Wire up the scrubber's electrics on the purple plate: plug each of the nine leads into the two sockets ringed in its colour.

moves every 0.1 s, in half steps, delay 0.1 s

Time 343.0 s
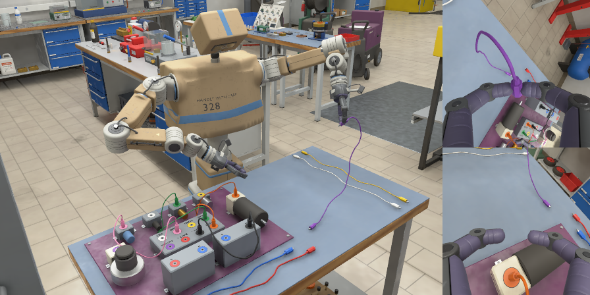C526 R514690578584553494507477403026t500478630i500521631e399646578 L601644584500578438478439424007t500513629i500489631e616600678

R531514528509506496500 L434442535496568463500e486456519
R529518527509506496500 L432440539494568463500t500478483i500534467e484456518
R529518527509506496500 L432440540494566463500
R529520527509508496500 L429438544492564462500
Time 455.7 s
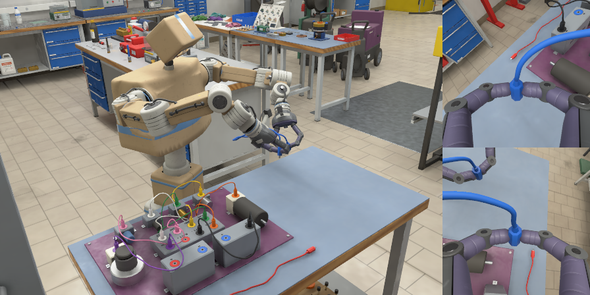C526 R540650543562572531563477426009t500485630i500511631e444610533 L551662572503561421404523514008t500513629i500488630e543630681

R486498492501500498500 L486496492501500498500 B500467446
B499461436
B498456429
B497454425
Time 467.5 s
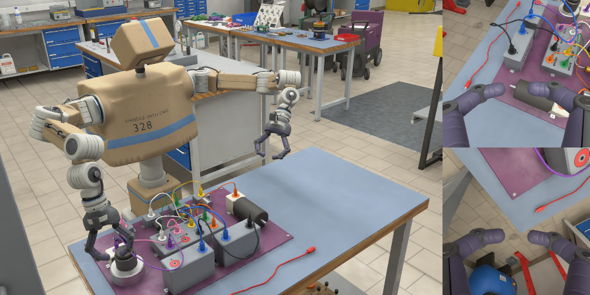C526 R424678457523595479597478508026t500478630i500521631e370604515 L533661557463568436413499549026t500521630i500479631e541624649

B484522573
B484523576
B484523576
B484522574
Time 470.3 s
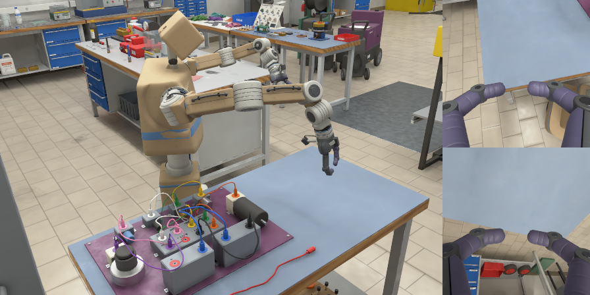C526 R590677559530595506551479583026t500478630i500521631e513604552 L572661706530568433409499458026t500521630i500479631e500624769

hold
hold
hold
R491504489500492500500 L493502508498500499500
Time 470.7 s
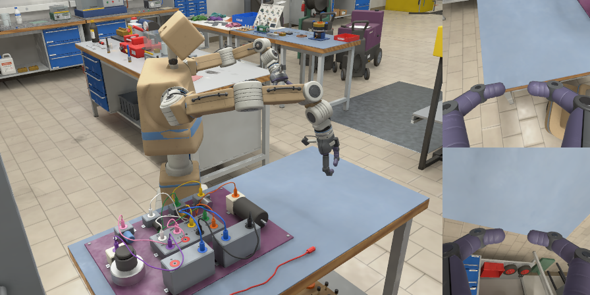C526 R590678559530595506551479583026t500478630i500521631e513604553 L572661706530568433409499458026t500521630i500479631e500624768

R486514475502484501500 L490506520
R475530451502472499500 L482512539496498499500
R466542432503462497500e479538450 L475516551496498499500
R457550419502454492500e473546444 L467520561496498499500
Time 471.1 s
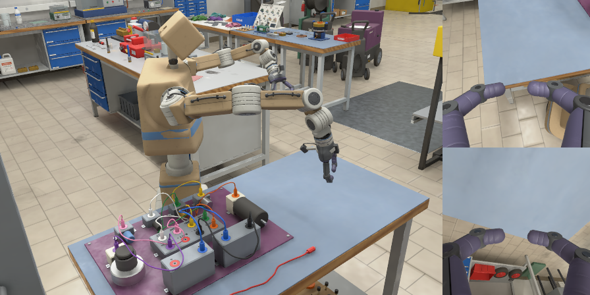C526 R587682552529595511539478590026t500478630i500521631e511606548 L570663711531566432409498458026t500521630i500479631e498626771

R456550416501452490500e472546448 L464520565498498501500
R452550415498450485500e463544448 L459520567499498502500
R449550416497452482500 L458518565501496504500
R445552417495452480500 L456518564501496504500
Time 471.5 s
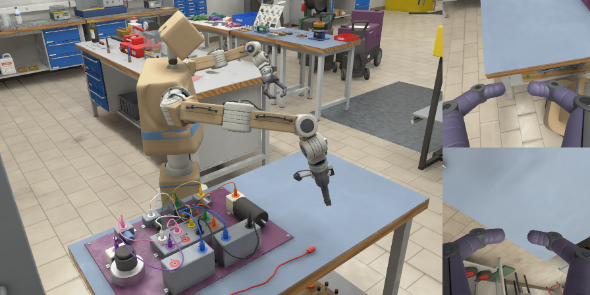C526 R578693535531593521505476597026t500478630i500521631e504615536 L563668725532566432410498456026t500521630i500479631e489630780

R444552421494454479500 L456516564503496505500
R441550424488452476500 L456516564503494505500
R442550429485452475500e457544469 L454516564501494504500
R443548438482452476500 L455516560501494502500
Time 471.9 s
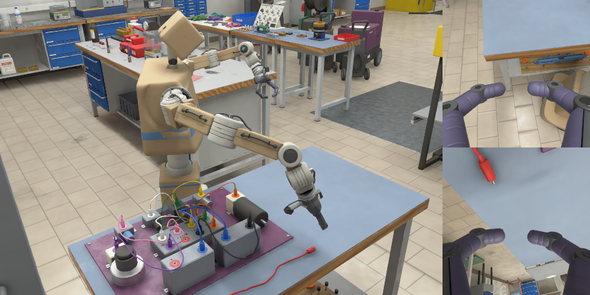C526 R567704518537589528469484594026t500478630i500521631e494622526 L555672737532568434412495452026t500521630i500479631e479631787

R449546447481456478500 L459514555501494502500
R465536469486470483500 L470510539501496502500
R481526486492484491500 L480506525501498502500
R493514496
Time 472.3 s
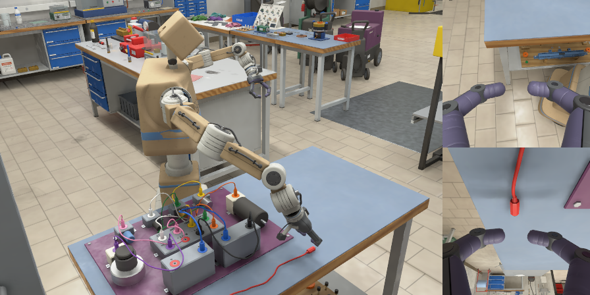C526 R559713509541587529444499583026t500478630i500521631e487628522 L548674747534569435414494449026t500521630i500479631e470631792

hold
hold
hold
L496496501
hold
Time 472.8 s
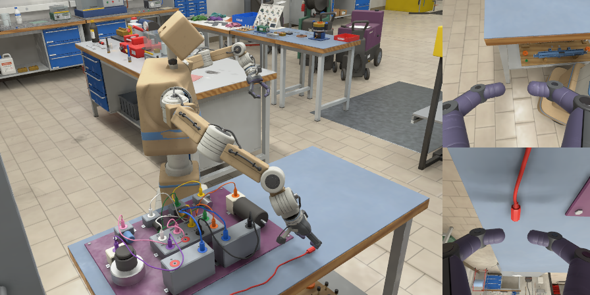C526 R559715509541587529443500582026t500478630i500521631e487629522 L547675748533569436414494449026t500521630i500479631e470631793

hold
R501496502
hold
hold
hold
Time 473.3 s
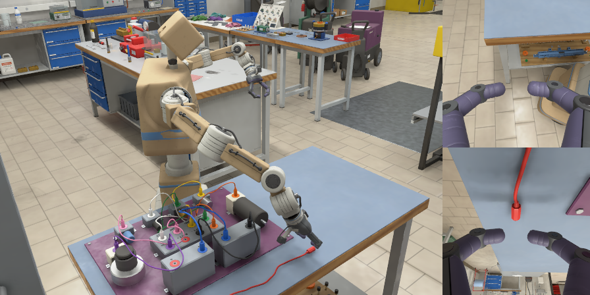C526 R559715509541587529443500582026t500478630i500521631e487630522 L547675748533569436414494449026t500521630i500479631e469631793

R501506502
R507518506
R510532509
R509540511
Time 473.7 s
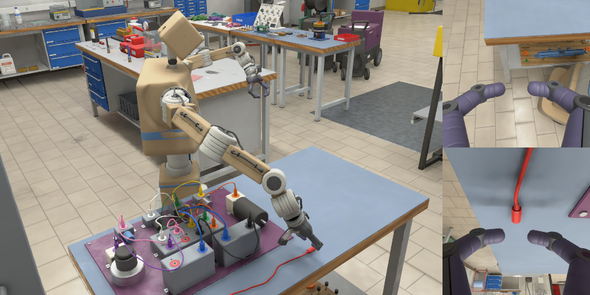C526 R560718509541587529443500582026t500478630i500521631e488631523 L547675748533569436414494449026t500521630i500479631e469631793

R506542508
R503536505
R499526502
R498514501
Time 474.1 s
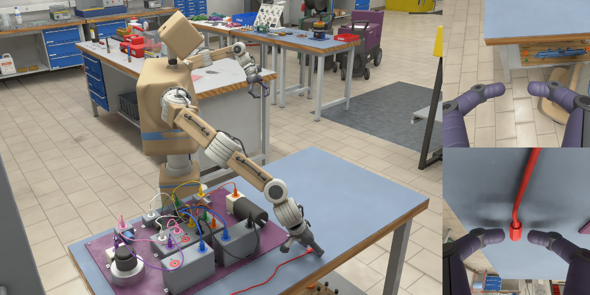C526 R562726511541587529443499582026t500478630i500521631e492638526 L547675748533569436414494449026t500521630i500479631e469631793

R498506501
hold
hold
hold
Rt500504500i500495500
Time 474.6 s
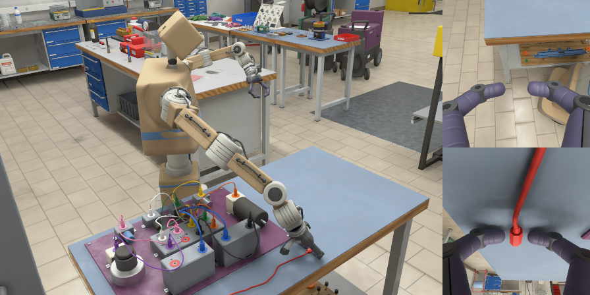C526 R562727511541587529443500582026t500479630i500521630e493640527 L547675748533569436414494449026t500521630i500479631e469631793

hold
hold
Rt500502501i500496501
Rt500502501i500496501
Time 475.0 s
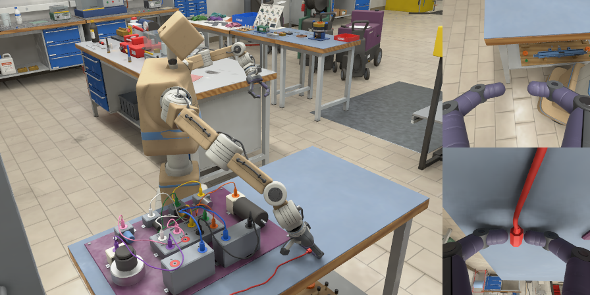C526 R562728511541587528443500582017t500483629i500516630e493640527 L547675748533569436414494449026t500521630i500479631e470631793

Rt500502501i500496501
Rt500503501i500496501 L498498499
Rt500499500i500499500
Rt500508495i500486492
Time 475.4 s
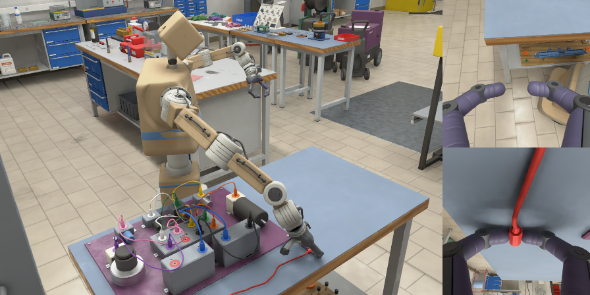C526 R562727511541587528443500582012t500485630i500513631e493640527 L547675748533569436414494449026t500521630i500479631e470631793

Rt500516488i500474480
R498498501t500523483i500468471
R499486502t500522484 L498500493
R504470501502502499500t500523484i500467472 L501504484499502498500
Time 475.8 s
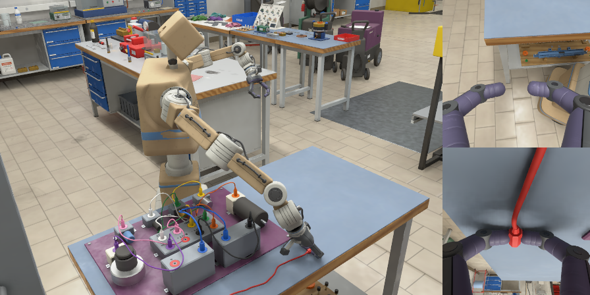C526 R562728511541587529443500582009t500486628i500512629e493640527 L547675748533569436414494449026t500521630i500479631e470631793

R520440510509510498500t500520486i500469475 L503512470499504498500
R539420524517518499500t500517489i500473480 L505518460499506498500
R555406539526524497500t500513491i500477484 L508520450499506498500
R563410548530528496500t500511493i500480487 L507520448499504498500
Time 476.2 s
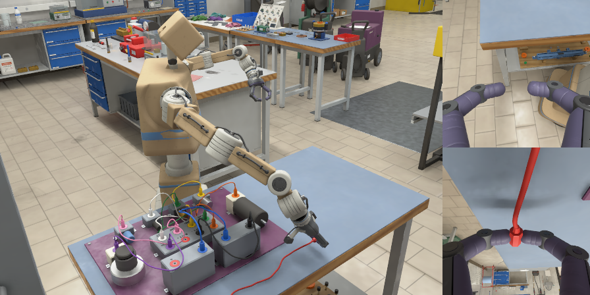C526 R568716514544584532451493587009t500486629i500512630e493634526 L549678741532568434412495452026t500521630i500479631e471633792

R565410556534530497500t500510494i500482488 L506520445499504496500
R563412562536530498500 L505520447499504496500
R558412565537528501500 L503520447499504496500e518512489
R555412568539526503500 L503520447499504496500
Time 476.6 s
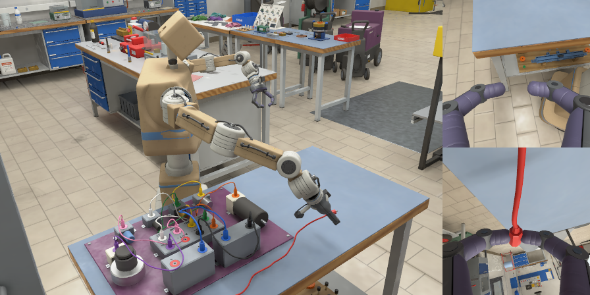C526 R582698525553574540470472591009t500486629i500512630e496629528 L550682730532567433411497455026t500521630i500479631e474637789

R550410573538524507500 L503518447499504496500
R543410579536522511500 L503520447499502496500
R535412581536520513500 L501518448497502495500
R527412585535518515500 L499518446
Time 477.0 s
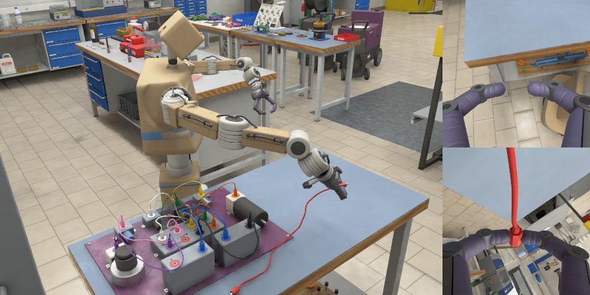C526 R592680540557566549487448584009t500486629i500512630e500625531 L552687719532566432410499457026t500521630i500479631e477640787

R517414591534516518500t500512493i500480487e518472516 L499518446497502497500
R510416593535516523500t500511494i500482488 L499516446495500494500
R501418596534514527500t500512493i500480487 L497516447495500494500
R495420596531512528500t500514491i500477483 L497516447495498494500
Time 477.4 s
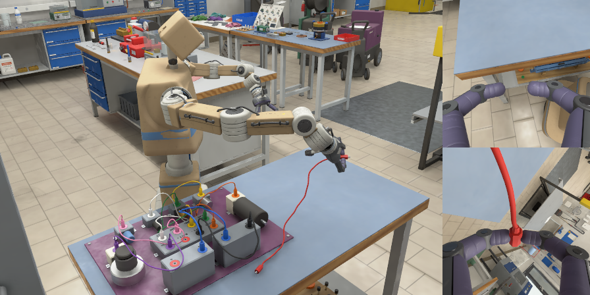C526 R597663558555561558506428570009t500486629i500512630e502619534 L552691707533563430409500458026t500521630i500479631e480645784

R489422601531512530500 L497518445495498494500
R485426602530512532500t500512493i500480487 L495516444495498494500
R478430602528510531500t500513492i500479485 L495514446495498496500
R474430603526508533500 L493514446495496496500
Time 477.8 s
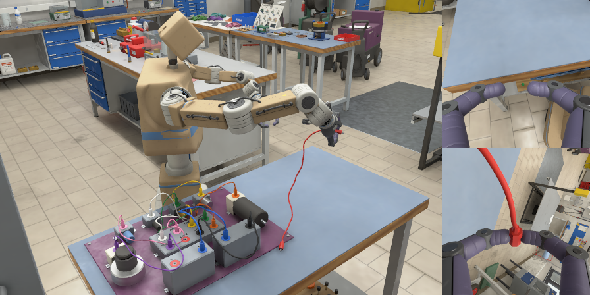C526 R595648579547558566528419552009t500486629i500512630e506614538 L552695696536560429410502457026t500521630i500479631e482651780

R470434604524508532500 L494514444495496496500
R467436605522506531500 L493514446495494496500
R465438604520506531500t500512493i500480487e519476535 L492514448495494496500e509526476
R464438608520508533500t500511494i500482488e517470536 L489514445495494496500e508526473
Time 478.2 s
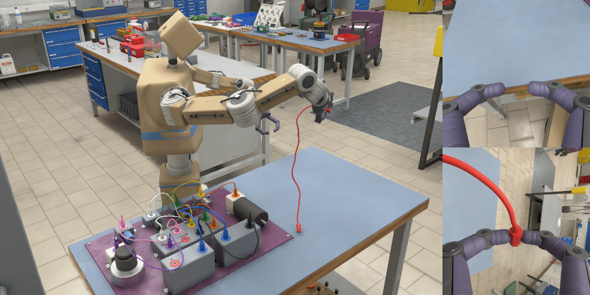C526 R589635600538557573548421537009t500486629i500512630e509611543 L551698685539557428411502454026t500521630i500479631e484657775

R462442610516508532500t500512493i500480487e516472538 L489512445495494496500
R461444612514508529500t500514491i500477483e519474543 L487512444495492496500
R462450610511508526500t500517489i500474480e516474544 L489512447494492498500
R460452609509510526500t500514491i500478484 L488510449492492498500
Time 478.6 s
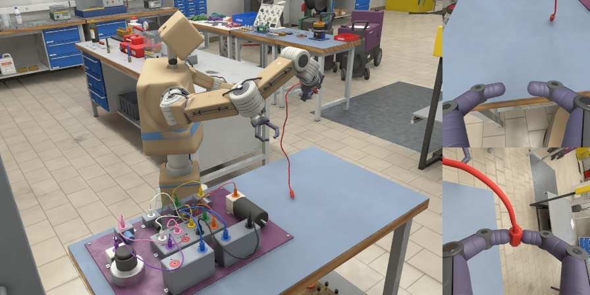C526 R582623622530556577566430525009t500486629i500512630e512605550 L550701673544553428414502450026t500521630i500479631e485663769

R461456605508512523500t500511494i500482488 L487510450494490500500
R464462594507514519500 L486506454496492501500
R473472569504510514500 L489504466496494499500
R481480542504506509500 L492502479498496499500
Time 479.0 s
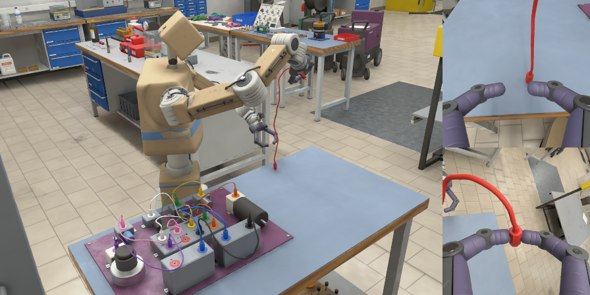C526 R575615643528557577578440516009t500486629i500512630e515600560 L548703663548551428417500445026t500521630i500479631e486669763

R490488520
R494496507
hold
R496498499
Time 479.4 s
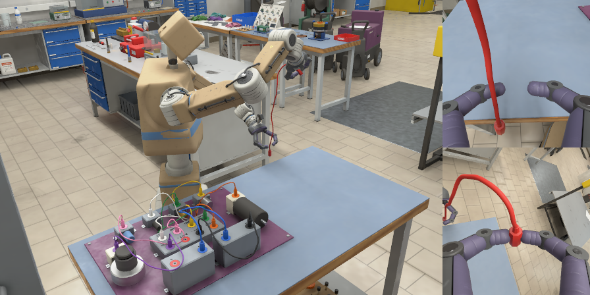C526 R573614647528557577580442514009t500486629i500512630e516599564 L547704661549550429417500444026t500521630i500479631e485671761

hold
L498498499
R496498499
R494498498
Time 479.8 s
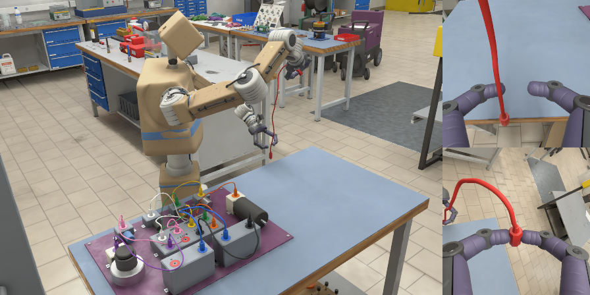C526 R573614646528557577580442514009t500486629i500512630e516599563 L547704661549550429417500444026t500521630i500479631e485671761

R494498498
L498496499
hold
hold
hold
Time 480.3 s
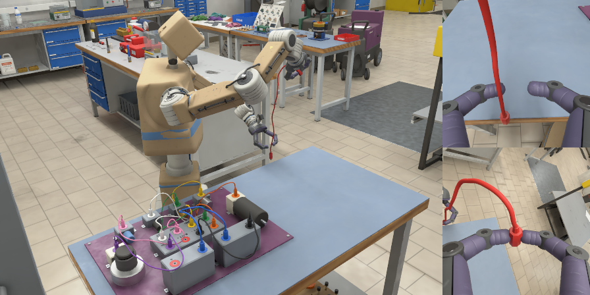C526 R573614646528557577580442514009t500486629i500512630e516599563 L547704661549550429417500444026t500521630i500479631e485671761

hold
hold
hold
hold
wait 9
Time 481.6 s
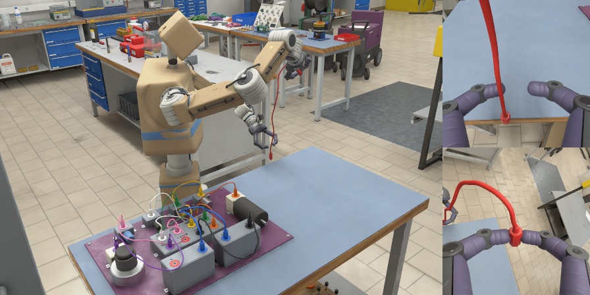C526 R573614646528557577580442514009t500486629i500512630e516599563 L548704661549550429417500444026t500521630i500479631e485671761

hold
hold
hold
hold
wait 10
